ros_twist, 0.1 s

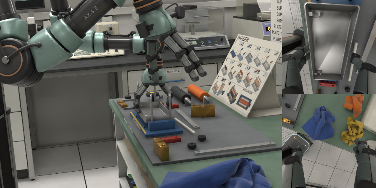R 489 -279 1136, 31 7 -95, 67 -72 17, 126, tips 0 -75 146, 12 74 147, -12 74 147. L 368 342 890, -8 -2 -100, 95 31 -8, 94, tips 0 57 146, 12 -54 147, -12 -54 147. Base. Camera 552 -1286 1332, -13 96 -23, 99 12 -5

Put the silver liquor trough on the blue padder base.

right_twist: {linear: {x: 0.000, y: 0.000, z: 0.000}, angular: {x: 0.00, y: 0.00, z: 0.00}}
right_gripper: {position: 0.126}
right_thumb: {thumb_x: 0.000, thumb_y: 0.000, thumb_z: 0.000}
right_index: {index_x: 0.000, index_y: 0.000, index_z: 0.000}
right_middle: {middle_x: 0.000, middle_y: 0.000, middle_z: 0.000}
left_twist: {linear: {x: 0.013, y: 0.005, z: -0.019}, angular: {x: 0.00, y: 0.00, z: 0.00}}
left_gripper: {position: 0.079}
left_thumb: {thumb_x: 0.000, thumb_y: 0.000, thumb_z: 0.000}
left_index: {index_x: 0.000, index_y: 0.000, index_z: 0.000}
left_middle: {middle_x: 0.000, middle_y: 0.000, middle_z: 0.000}
cmd_vel: {linear: {x: 0.000, y: 0.000}, angular: {z: 0.00}}
